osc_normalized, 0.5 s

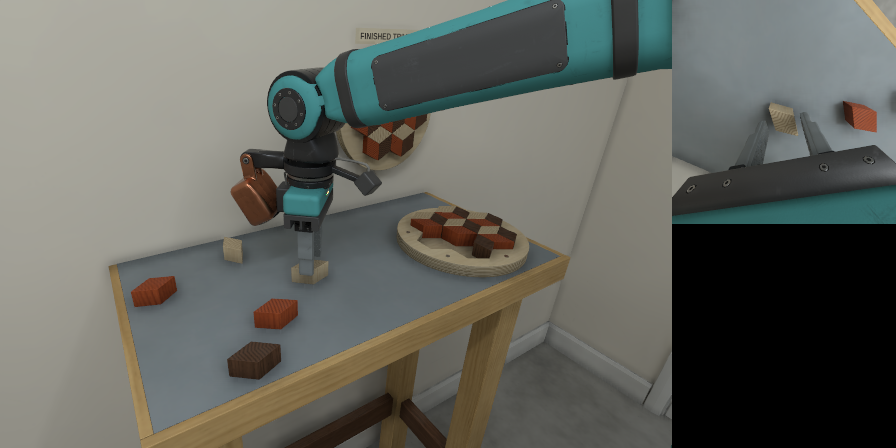R 445 336 38, 0 0 -100, -89 46 0, 45. Camera -51 461 342, 85 -28 -44, -30 -95 2

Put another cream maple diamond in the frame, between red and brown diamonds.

[-0.002, 0.004, -0.010, 0.000, 0.000, 0.000, 0.58]
